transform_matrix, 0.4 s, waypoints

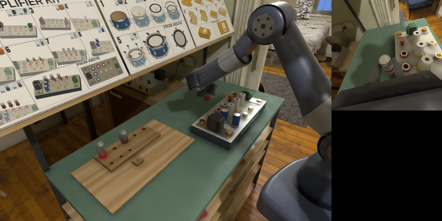R 635 -66 165, 40 -72 -57, -88 -48 0, 32. Base. Camera -27 611 647, 71 -46 -54, -56 -83 -2
matrix: 0.273 -0.877 0.395 0.635 -0.499 -0.480 -0.721 -0.066 0.823 0.000 -0.569 0.165; gripper: 0.032
base: 0.000 0.000 0.000

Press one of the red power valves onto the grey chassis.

matrix: 0.179 -0.951 0.252 0.611 -0.543 -0.309 -0.781 -0.163 0.821 0.003 -0.571 0.146; gripper: 0.018
base: 0.000 0.001 0.000
